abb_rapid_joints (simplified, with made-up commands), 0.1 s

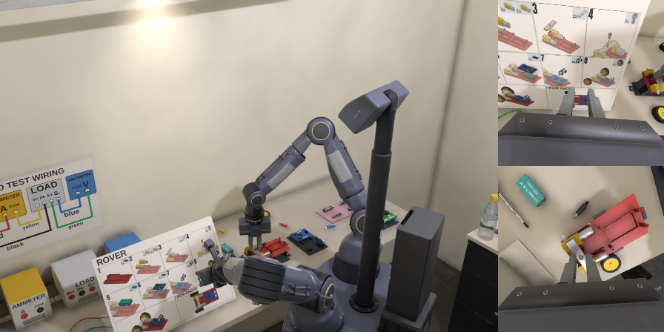R joints -19 39 9 106 -32 49 -80, 412 -44 107, 0 -1 -100, -75 -66 1, 16. L joints 93 29 84 140 -121 12 -116, 415 230 169, 70 -32 -64, -41 -91 1, 23. Torso joints 515. Base. Camera -422 1185 1232, 50 -72 -47, -83 -56 -1
T_ROB_R: MoveAbsJ [-19.1,39.3,9.0,106.4,-32.4,49.2,-79.9], v10, fine, tool0;
T_ROB_R: g_MoveTo 16.1;
T_ROB_L: MoveAbsJ [92.6,29.1,84.2,139.5,-120.7,12.0,-115.6], v10, fine, tool0;
T_ROB_L: g_MoveTo 22.6;
Set_torso [515.2];
Set_base [0.0,0.0,0.0];

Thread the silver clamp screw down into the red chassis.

T_ROB_R: MoveAbsJ [-19.2,39.3,8.9,106.4,-32.3,49.2,-79.8], v10, fine, tool0;
T_ROB_R: g_MoveTo 8.1;
Set_base [-0.1,0.0,0.0];
